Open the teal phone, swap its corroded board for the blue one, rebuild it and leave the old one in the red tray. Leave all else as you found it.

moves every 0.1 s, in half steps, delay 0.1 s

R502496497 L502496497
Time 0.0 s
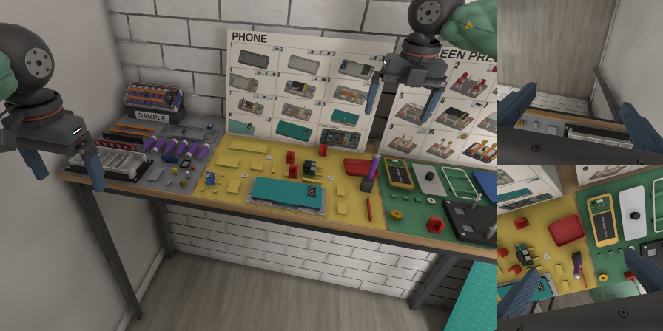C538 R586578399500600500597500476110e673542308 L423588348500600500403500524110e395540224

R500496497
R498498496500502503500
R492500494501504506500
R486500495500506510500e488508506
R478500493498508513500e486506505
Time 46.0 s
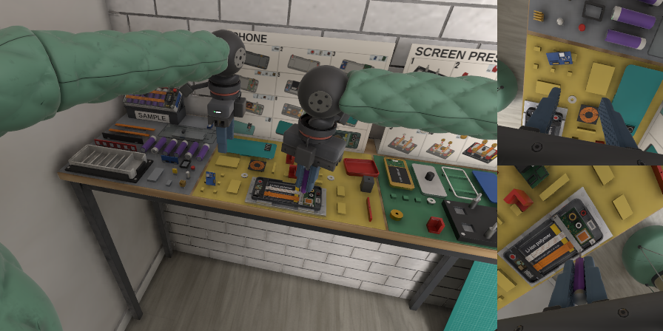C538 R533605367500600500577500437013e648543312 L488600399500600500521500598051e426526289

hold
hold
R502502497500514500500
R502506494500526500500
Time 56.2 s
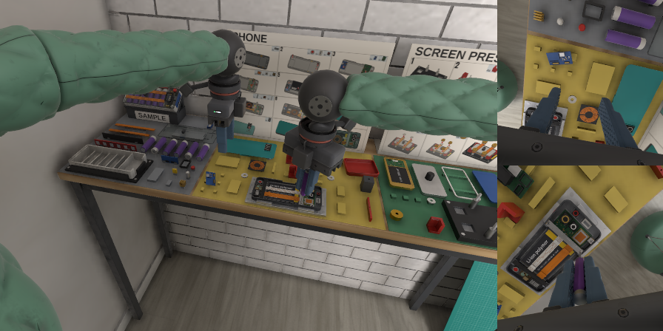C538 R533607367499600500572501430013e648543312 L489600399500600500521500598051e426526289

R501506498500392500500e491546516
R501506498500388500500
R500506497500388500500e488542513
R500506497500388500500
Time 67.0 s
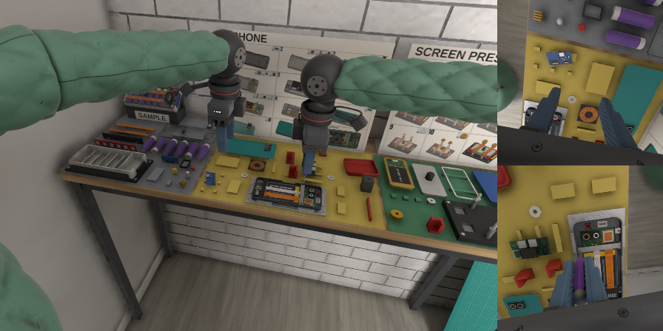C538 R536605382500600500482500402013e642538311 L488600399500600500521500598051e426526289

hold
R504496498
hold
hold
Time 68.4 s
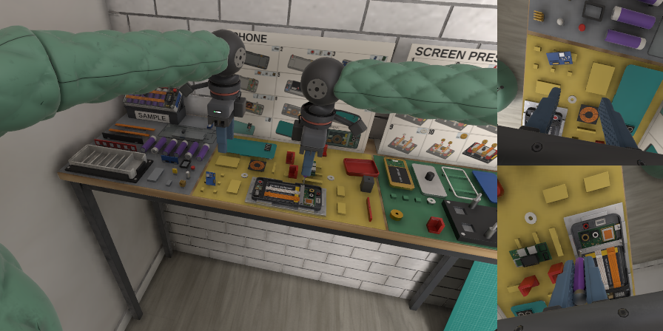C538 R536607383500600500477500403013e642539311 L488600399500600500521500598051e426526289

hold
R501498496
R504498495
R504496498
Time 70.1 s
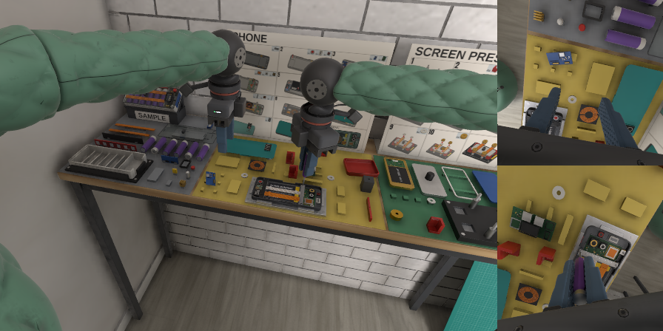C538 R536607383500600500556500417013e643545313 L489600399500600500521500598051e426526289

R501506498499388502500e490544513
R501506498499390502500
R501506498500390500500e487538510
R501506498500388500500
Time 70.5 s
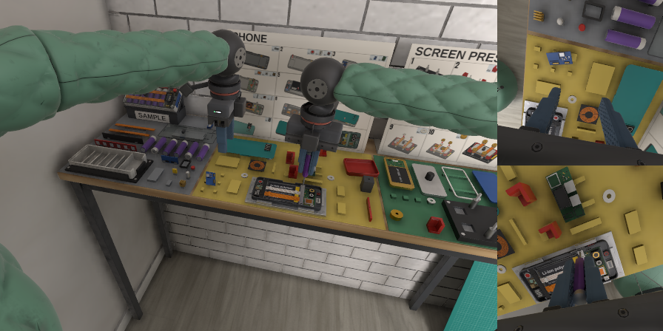C538 R536607383500600499597500474013e644550315 L489600399500600500521500598051e426527289

R500506497500388500500e486536509
R500506497502388501500
R500506497502386501500e487530508
R501506498500390500500
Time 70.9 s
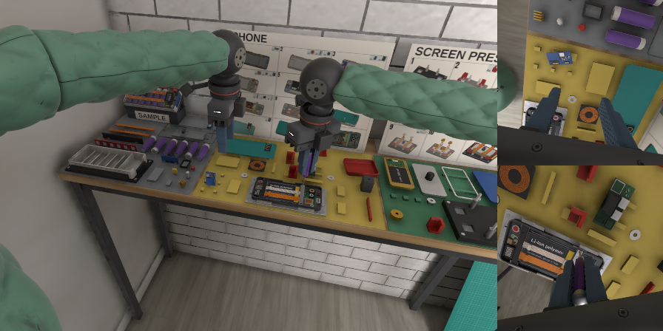C538 R536607383500600500584500554013e644555316 L489600399500600500521500598051e426526289

R500506497500390500500e485530506
R500506497500390500500
R501506496500388500500e488530506
R501506496500390500500
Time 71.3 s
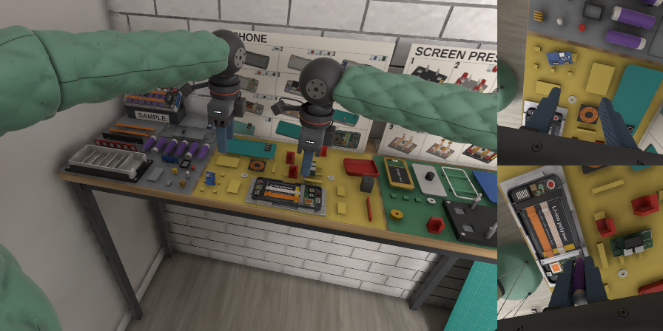C538 R536607383500600499518500598013e644558317 L488600399500600500521500598051e426527289

R501506496500388500500e489526504
R501506496500390500500
R502506497500386500500e485526506
R502506497500388500500
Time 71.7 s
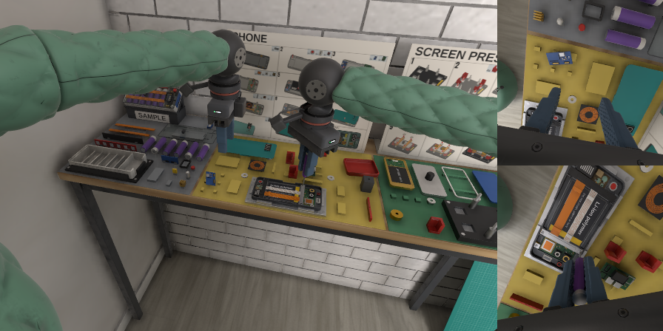C538 R536607383501600500440500580013e645561317 L489600399500600500521500598051e426526289

R502506497500388500500e485526506
R502506497500390500500
R502506497500388500500e486520505
R502506497500390500500
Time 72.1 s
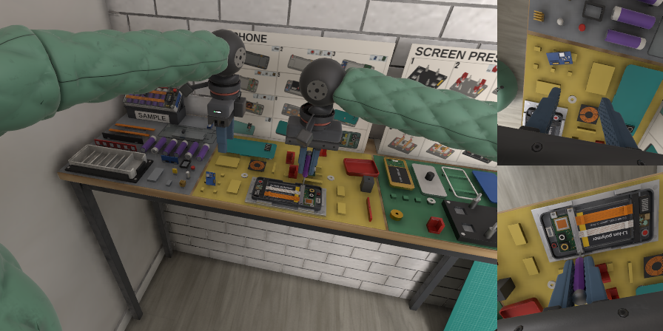C538 R536607382500600501400500510013e645564318 L488600399500600500521500598051e426526289

R502506497500390500500e488520503
R502504497500398500500
R502504497500432497500
R501500496
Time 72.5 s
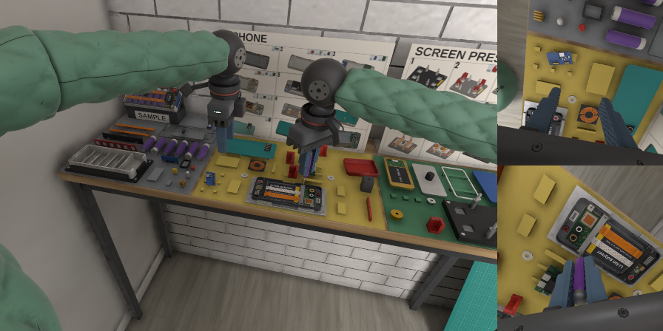C538 R536607383499600501427500431013e645566318 L488600399500600500521500598051e426526289

R501496496500496500500
R502490497500506500500
R502488497500544500500e482498501
R501490496500586500500e483494500
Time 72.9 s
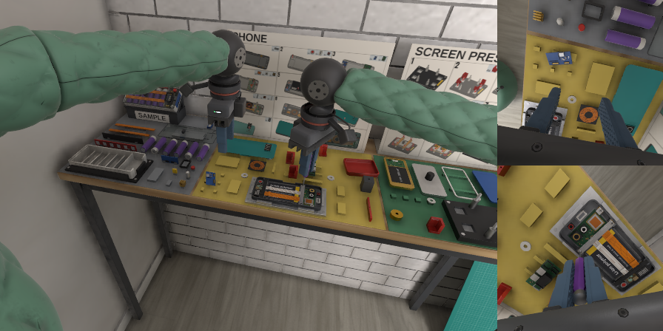C538 R536607383500600500426500432013e645565318 L489600399500600500521500598051e426526289

R500494497500604500500e483496500
R500496497500610500500
R500496497500612500500e483498500
R500498497500610500500
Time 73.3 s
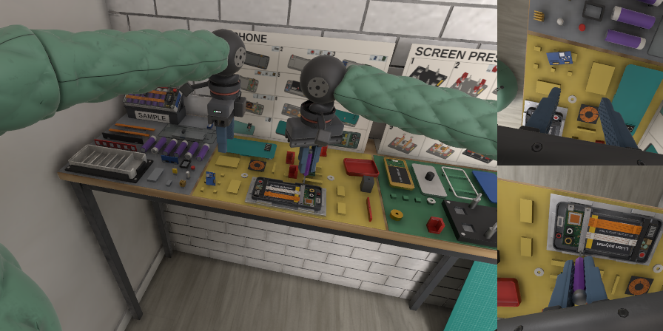C538 R536606382500600500400500492013e645563318 L489600399500600500521500598051e426526289

R501494498500608500500e483498500
R501494498500608500500
R502494497500608500500e482498501
R502498497500612500500
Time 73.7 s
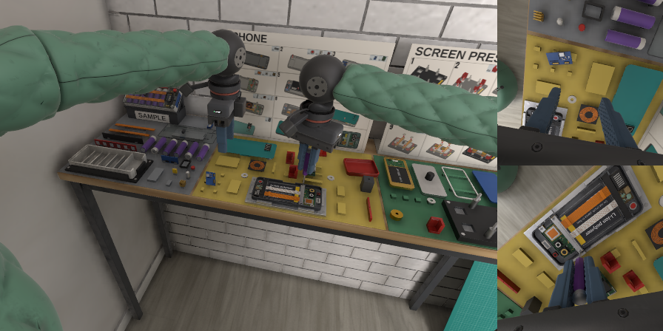C538 R536606383500600500433500575013e645560317 L489600399500600500521500598051e426526289

R501496498500610500500e483494500
R501496498500610500500
R501494498500608500500e481490498
R501496498500610500500
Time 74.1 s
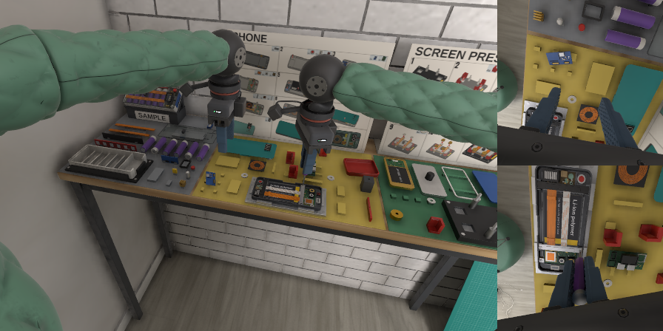C538 R536606383500600499509500600013e644556316 L489600399500600500521500598051e426526289

R501494498500610500500
R502496497500608500500e483494500
R504496498500608500500
R502494497500608500500e484492498
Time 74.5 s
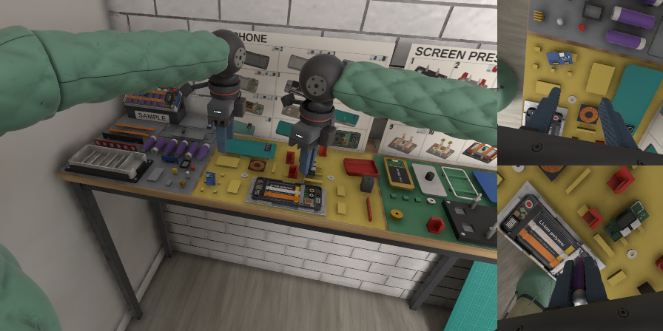C538 R536606383500600499572500569013e644554316 L488600399500600500521500598051e426526289

R502498497500608500500
R501494498502610501500e484490498
R502496497502610501500
R502494497500608500500e482488497
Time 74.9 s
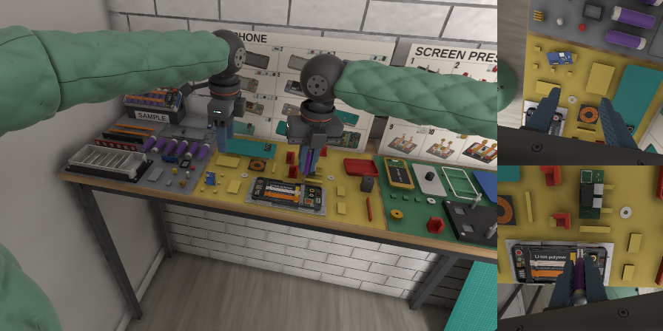C538 R536605383500600500600500495013e644550315 L488600399500600500521500598051e426526289

R502496497500604500500
R502494497500568500500
R502498497500528500500
hold
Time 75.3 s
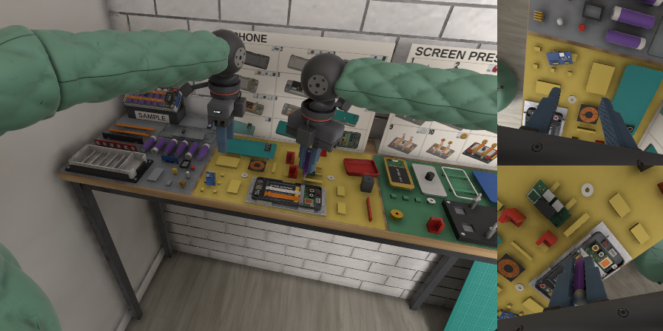C538 R536605383500600500574500433013e644545313 L488600399500600500521500598051e426526289

hold
R501502496502506501500
R501506496502512501500e485510504
R501506498500510500500
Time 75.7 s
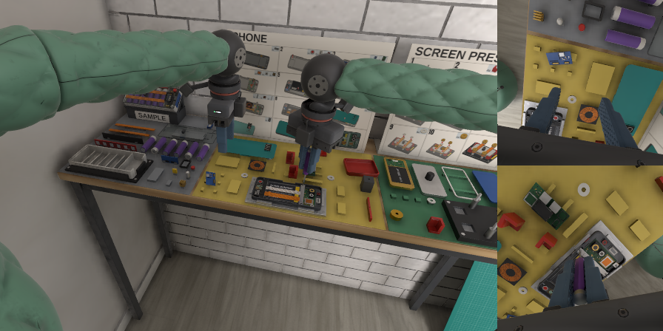C538 R536606383500600500571500429013e644545313 L489600399500600500521500598051e426526289

R501502498
hold
R503496500
hold
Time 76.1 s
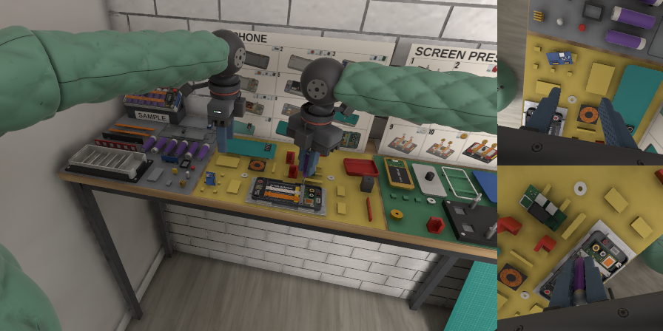C538 R536607383500600500568500426013e644545313 L488600399500600500521500598051e426526289

R501496498
R500496497
R499496494
R502496494
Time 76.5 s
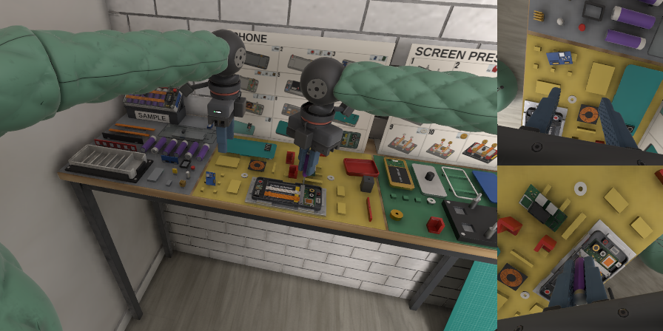C538 R536607383500600500568500426013e643545313 L489600399500600500521500598051e426526289

R505496496
hold
R503498500
hold
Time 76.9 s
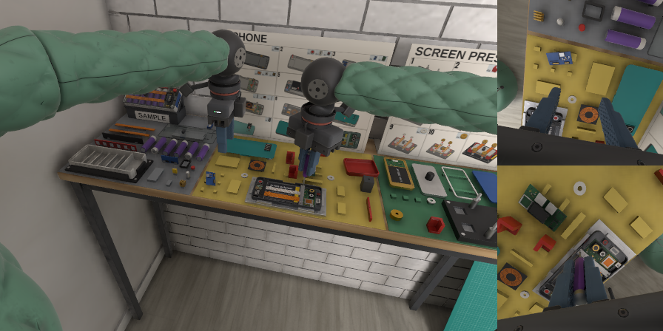C538 R536607383499600500568501426013e644545313 L488600399500600500521500598051e426526289

R501498498
R501500498
R501502498
hold
R502502497
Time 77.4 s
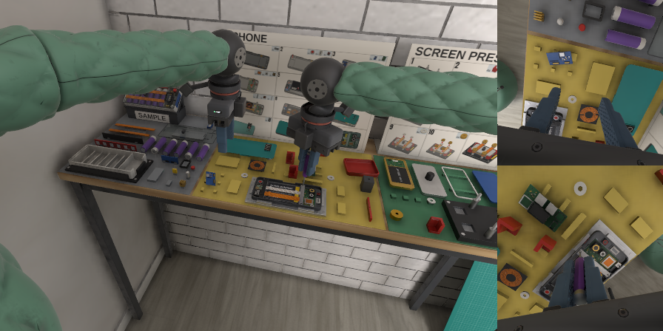C538 R536607383500600500568500426013e644546313 L489600399500600500521500598051e426526289

hold
hold
R501504498500454500500e487526508
R501504498500408500500
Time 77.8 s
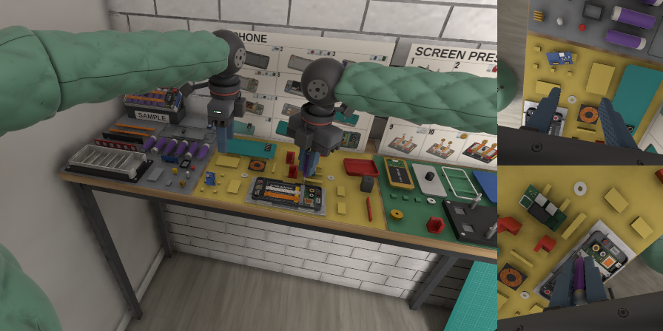C538 R536607383499600500571501429013e644546313 L488600399500600500521500598051e426526289

R501506498500392500500e489540512
R501506498500388500500
R501506498500388500500e487538510
R501506498500388500500
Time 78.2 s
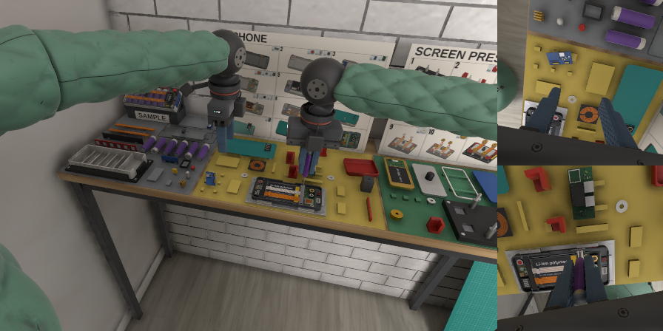C538 R536607383500600500599500511013e644551315 L489600399500600500521500598051e426526289

R500506497500388500500e484532508
R500506497500388500500
R500506497500390500500e487536508
R501506496500386500500
